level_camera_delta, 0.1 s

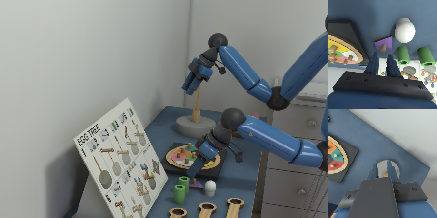R 121 482 1923, -46 88 8, -41 -30 86, 28. L 127 632 1456, -46 86 21, -42 0 -91, 28. Base. Camera 686, 1 28 96, 100 -5 0

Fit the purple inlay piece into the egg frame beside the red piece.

R500500500 L500503500500500500500 B500500500
